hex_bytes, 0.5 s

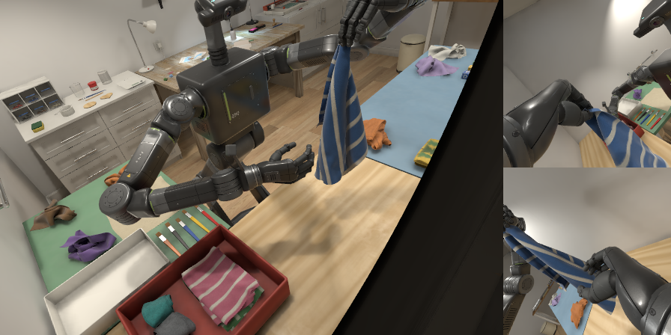R 50 487 637, 60 0 80, 80 0 -60, 32, tips 15 24 124, 21 71 126, 4 70 125, -13 71 121, -28 73 109. L 176 242 703, -61 76 -20, 73 64 24, 0, tips 12 -41 125, 19 -51 126, 4 -50 127, -12 -47 122, -27 -49 109. Base. Camera 1619, -11 64 76, 99 17 0

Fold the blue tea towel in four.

8487279716A08067ECD5A80E8797E78007C77F68017DC7F78007ED8008007EE800800800800800800800FF8800800800800800800800800800800800800800800800800800800
